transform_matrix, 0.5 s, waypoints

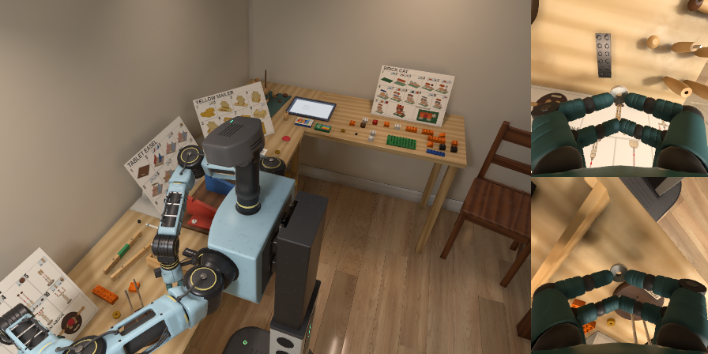R 297 78 90, 0 0 -100, -68 73 0, 11, tips 19 -14 108, 19 13 108, -19 5 108, -19 -6 108. L 486 439 120, 0 1 -100, -16 99 1, 11, tips 19 13 108, 19 -14 108, -19 -5 108, -19 5 108. Base. Camera -246 686 1212, 27 -73 -64, -93 -35 1
right matrix: -0.731 -0.683 0.003 0.297 -0.683 0.731 0.005 0.078 -0.006 0.001 -1.000 0.090; gripper: 0.011; thumb: 0.019 -0.014 0.108; index: 0.019 0.013 0.108; middle: -0.019 0.005 0.108; ring: -0.019 -0.006 0.108
left matrix: -0.987 -0.162 0.000 0.486 -0.162 0.987 0.006 0.439 -0.001 0.006 -1.000 0.120; gripper: 0.011; thumb: 0.019 0.013 0.108; index: 0.019 -0.014 0.108; middle: -0.019 -0.005 0.108; ring: -0.019 0.005 0.108
base: 0.000 0.000 0.000

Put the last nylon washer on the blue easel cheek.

right matrix: -0.985 -0.175 -0.002 0.354 -0.175 0.985 -0.001 -0.012 0.002 0.000 -1.000 0.170; gripper: 0.000; thumb: 0.019 -0.009 0.105; index: 0.019 0.005 0.103; middle: -0.019 -0.003 0.102; ring: -0.019 0.002 0.102
left matrix: -0.631 -0.776 0.001 0.494 -0.776 0.631 0.001 0.312 -0.001 0.000 -1.000 0.117; gripper: 0.000; thumb: 0.019 0.008 0.105; index: 0.019 -0.005 0.102; middle: -0.019 0.002 0.102; ring: -0.019 -0.002 0.102
base: 0.000 0.001 0.000
